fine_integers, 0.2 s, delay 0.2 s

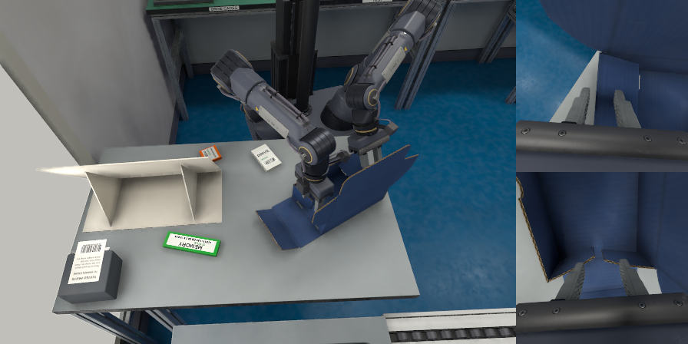R 510 -174 78, 7 2 -100, 96 25 7, 48. L 460 35 87, 49 12 -86, 25 -97 1, 34. Base. Camera 947 -421 891, -58 13 -81, 26 96 -4
50975,-17427,7817,18907,24543,957,4848,45956,3539,8747,-29526,-3849,-7972,3393,0,0,0

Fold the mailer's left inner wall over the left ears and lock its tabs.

50756,-17742,6954,19081,24791,180,5353,48439,3560,4812,-28882,-3804,-9345,3400,3,7,-1
